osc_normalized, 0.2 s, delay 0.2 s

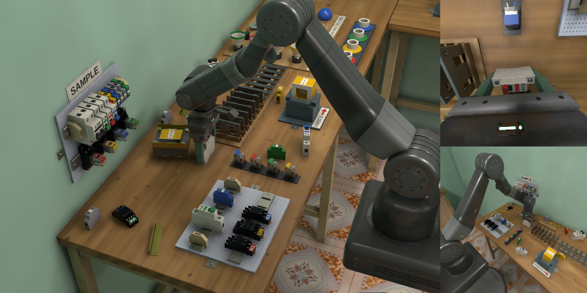R 623 -99 29, 0 0 -100, -4 100 0, 79. Base. Camera 62 1037 1058, 32 -71 -63, -92 -39 -3

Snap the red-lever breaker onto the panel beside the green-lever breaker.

[0.000, -0.002, 0.038, 0.000, 0.000, 0.000, -0.26, 0.000, 0.000, 0.000]
